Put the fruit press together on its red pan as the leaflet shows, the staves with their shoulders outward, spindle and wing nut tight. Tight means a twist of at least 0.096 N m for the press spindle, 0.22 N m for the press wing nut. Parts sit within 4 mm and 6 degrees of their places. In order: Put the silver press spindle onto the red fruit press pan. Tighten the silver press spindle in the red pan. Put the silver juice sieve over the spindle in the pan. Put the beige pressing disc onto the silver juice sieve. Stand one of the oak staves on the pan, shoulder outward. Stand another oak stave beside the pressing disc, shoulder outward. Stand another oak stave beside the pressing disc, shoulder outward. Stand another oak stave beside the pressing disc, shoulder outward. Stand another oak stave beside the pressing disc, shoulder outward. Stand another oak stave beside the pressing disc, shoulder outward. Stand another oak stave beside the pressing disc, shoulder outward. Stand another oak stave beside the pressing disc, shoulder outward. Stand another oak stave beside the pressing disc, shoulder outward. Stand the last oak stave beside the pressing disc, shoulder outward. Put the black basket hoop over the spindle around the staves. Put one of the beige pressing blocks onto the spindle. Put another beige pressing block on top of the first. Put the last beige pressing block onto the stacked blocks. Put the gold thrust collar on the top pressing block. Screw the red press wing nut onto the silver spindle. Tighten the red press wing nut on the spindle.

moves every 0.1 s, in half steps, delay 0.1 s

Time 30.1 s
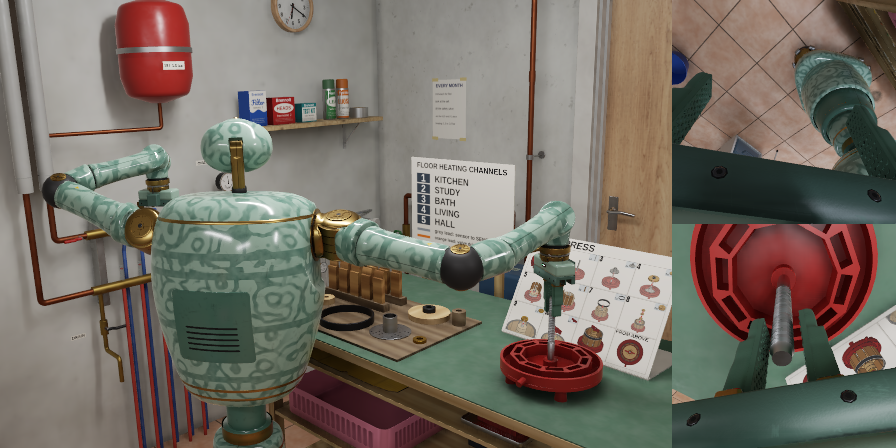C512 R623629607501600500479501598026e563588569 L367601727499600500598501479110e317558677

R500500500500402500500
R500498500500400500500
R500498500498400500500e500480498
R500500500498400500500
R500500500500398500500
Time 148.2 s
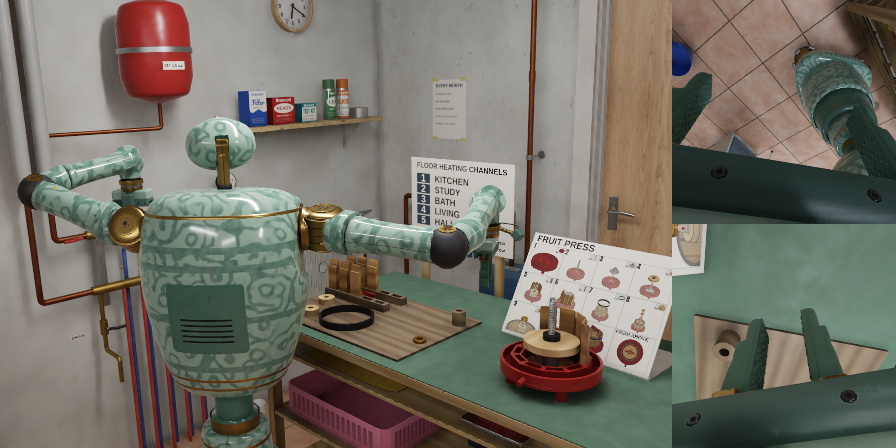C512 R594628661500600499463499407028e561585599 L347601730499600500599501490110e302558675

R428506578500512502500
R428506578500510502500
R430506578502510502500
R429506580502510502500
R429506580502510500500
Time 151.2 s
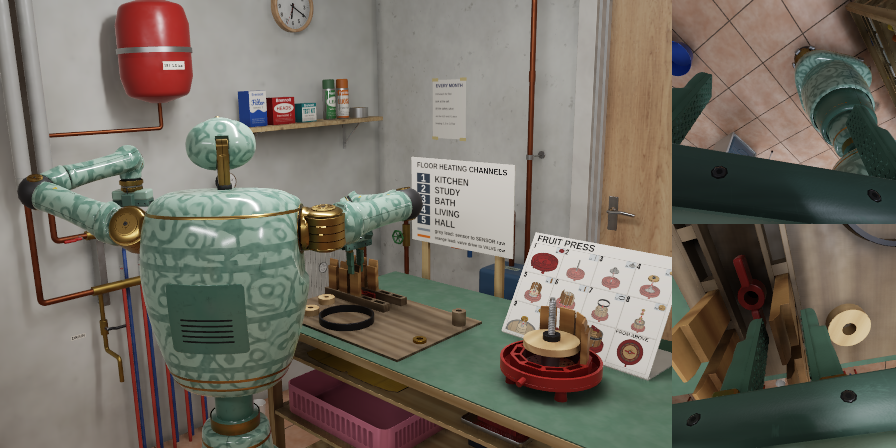C512 R512646752500600499427499432028e548578691 L347601730499600499599501490110e302558675

hold
R500498498
hold
R500498500500500500472
hold
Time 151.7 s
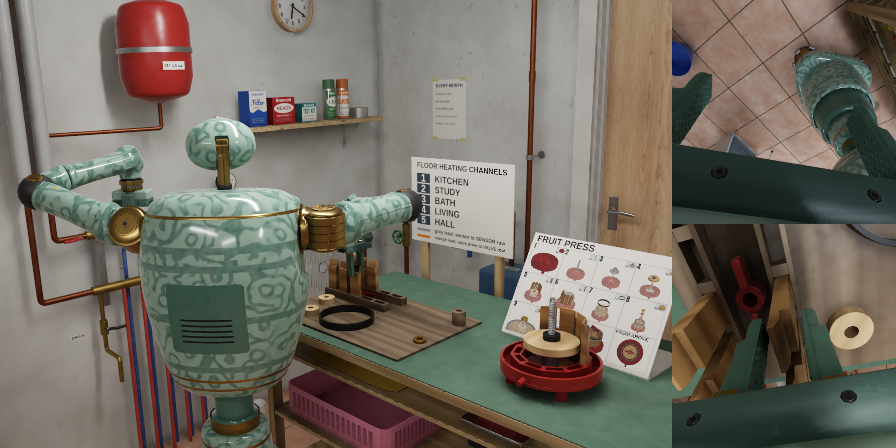C512 R512647752500600500427500432028e548579691 L347601730499600500599501490110e302558675

hold
hold
hold
hold
R502490500
R502472500
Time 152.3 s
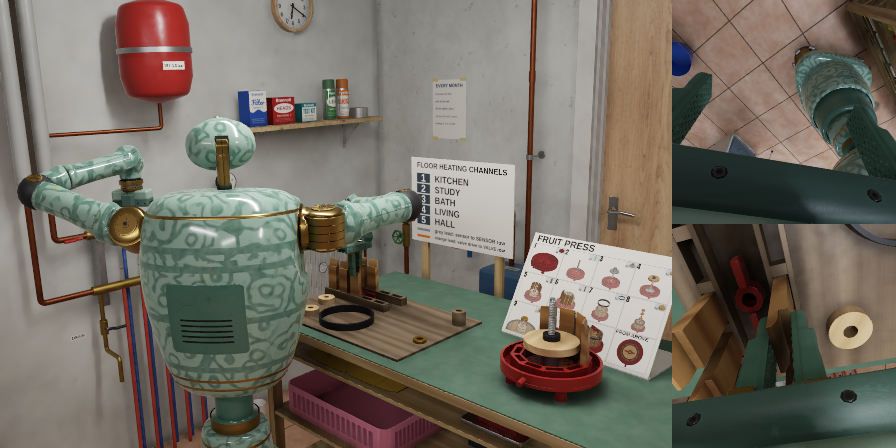C512 R512647752500600500427499432013e548579691 L347601730499600500599501490110e302558675

R507454491502502500500
R520442474502508500500
R533444459500514498500
R540460448498520500500
R540478448498526500500
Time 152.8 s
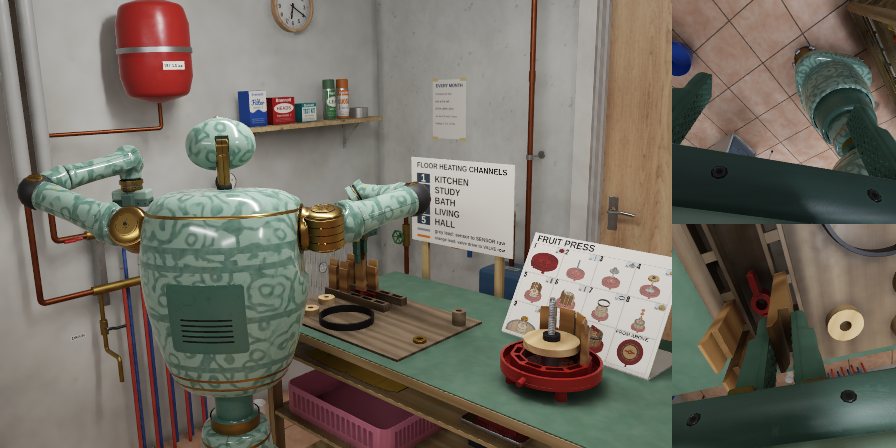C512 R518634746500600501422500438013e553573685 L347601730499600500599501490110e302558675

R538484451498532500500
R545484442498534500500
R556482427500534500500
R563482418500534500500
R565482416498534500500
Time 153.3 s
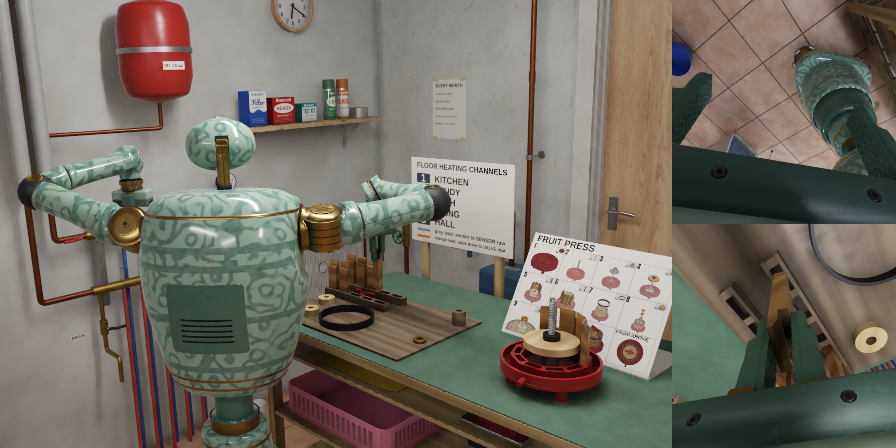C512 R531629729500600501407500464013e563573668 L347601730499600499599501490110e302558675

R565482416498534500500
R563480416498532500500
R565480416498532500500
R565482414498534500500
R565482414498534500500
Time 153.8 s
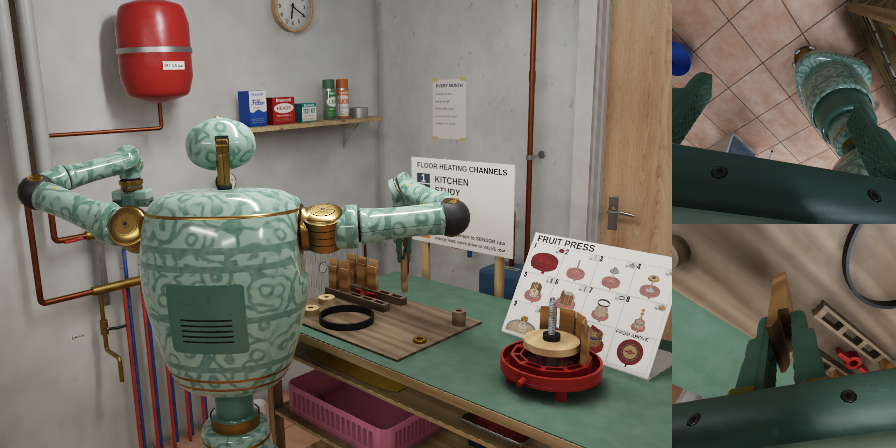C512 R549624707500600501400500495013e571577641 L347601730499600499599501490110e302558675

R565482416498534500500
R563482418498534500500e487532419
R565480416498534500500e486530425
R563480416498532500500e482520431
R563482416498532500500e480504431
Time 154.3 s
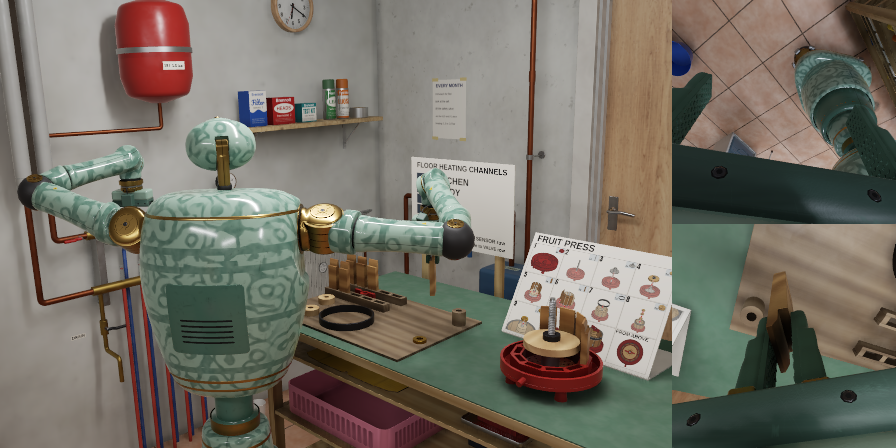C512 R567619684499600501404499527013e568585617 L347601729499600499599501490110e302558675

R565482416498534500500e476488432 Le500498500
R565482418498534500500e475480440
R565480416498534500500e473474442
R565480416500534498500e471474444
R565480418500532498500e474478454
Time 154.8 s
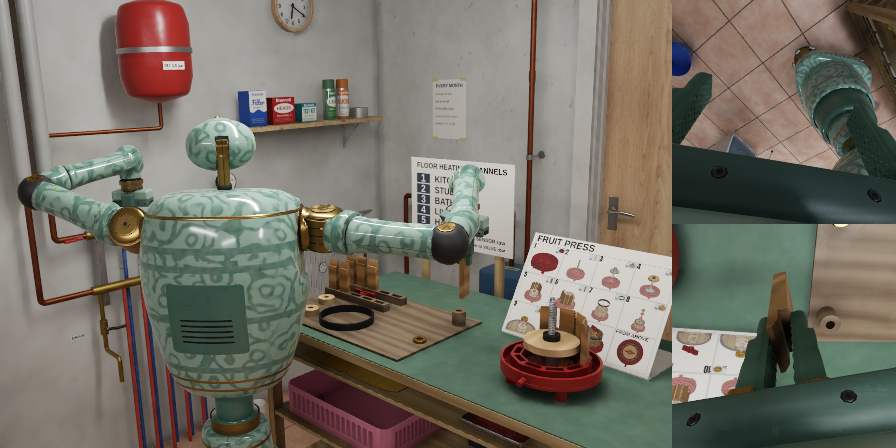C512 R584614661499600501418498557013e562583599 L347601729499600500599501490110e302558675

R563482416498532500500e477474464
R565482416498534500500e477470468
R565480418500534498500
R563480418500532498500
R565482416498532500500
